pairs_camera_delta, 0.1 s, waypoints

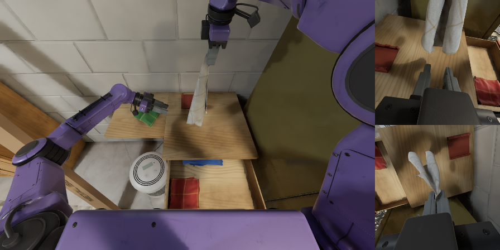R 84 -232 446, -1 40 91, 0 -92 40, 6. L -117 -83 654, 88 28 39, 0 82 -58, 27. Base. Head 0 54. Camera 1530, 0 -58 -81

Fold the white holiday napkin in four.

R: position x=+0 y=+1 z=+0 rotation rx=+0.0 ry=-0.1 rz=+0.2 grip=-2 | L: position x=-1 y=+0 z=+0 rotation rx=+0.1 ry=-0.2 rz=+0.5 | base forward=+0 left=+0 turn_left=+0.0 | head pan=+0.0 tilt=-0.1
